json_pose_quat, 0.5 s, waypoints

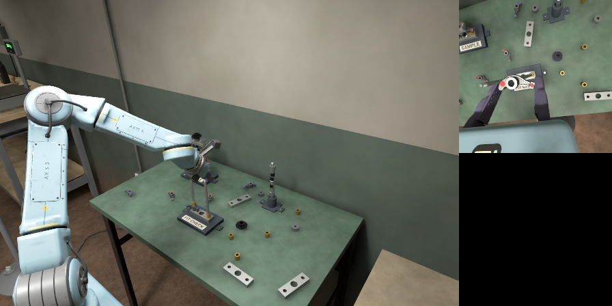R 579 26 222, 58 0 -81, -1 -100 0, 58. Base. Camera -26 -592 767, 67 58 -47, 63 -77 -5
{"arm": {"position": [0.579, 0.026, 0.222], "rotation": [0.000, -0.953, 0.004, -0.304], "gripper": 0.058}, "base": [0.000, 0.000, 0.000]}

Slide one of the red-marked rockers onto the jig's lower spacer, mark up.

{"arm": {"position": [0.583, 0.028, 0.212], "rotation": [0.001, -0.952, 0.003, -0.305], "gripper": 0.049}}
